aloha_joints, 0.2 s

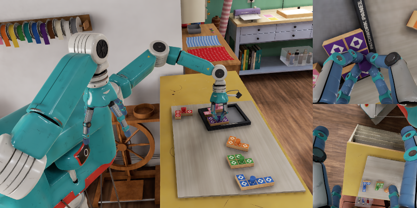R joints 122 22 -48 83 -61 115 -169, 288 31 375, 0 0 -100, 0 100 0, 126, tips 0 -73 123, 72 0 123, 0 72 123, -72 0 123. L joints 79 106 -103 79 -49 67 -44, 364 637 56, 13 -25 -96, 93 -31 21, 13, tips 0 12 122, 13 0 122, 0 -14 122, -14 0 123. Torso joints 395. Base. Camera 752 -352 770, -52 69 -51, 82 56 -9
[1.386, 1.854, -1.805, 1.371, -0.853, 1.164, -0.776, 0.11, 0.000, 0.012, 0.122, 0.013, 0.000, 0.122, 0.000, -0.014, 0.122, -0.014, 0.000, 0.123, 2.121, 0.380, -0.840, 1.442, -1.066, 2.010, -2.952, 1.00, 0.000, -0.073, 0.123, 0.072, 0.000, 0.123, 0.000, 0.072, 0.123, -0.072, 0.000, 0.123, 0.395, 0.000, 0.000, 0.000]

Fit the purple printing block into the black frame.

[1.379, 1.852, -1.807, 1.381, -0.852, 1.149, -0.774, 0.00, 0.000, -0.002, 0.113, -0.007, 0.000, 0.111, 0.000, 0.007, 0.109, 0.008, 0.000, 0.110, 2.121, 0.381, -0.839, 1.443, -1.066, 2.010, -2.951, 1.00, 0.000, -0.073, 0.123, 0.072, 0.000, 0.123, 0.000, 0.072, 0.123, -0.072, 0.000, 0.123, 0.395, 0.000, 0.000, 0.000]
